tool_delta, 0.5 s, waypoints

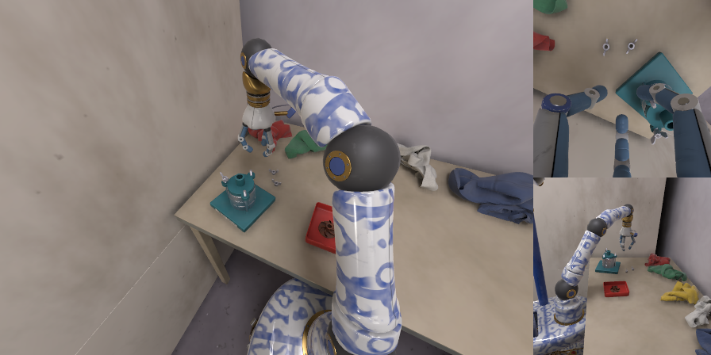R -21 389 490, 0 100 0, -40 0 -92, 44, tips 0 -30 146, 26 15 146, -26 15 146. Base. Camera 554, 0 73 68, 100 0 0

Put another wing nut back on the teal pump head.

R528442607501500474501i500500500m500500500 B500500500
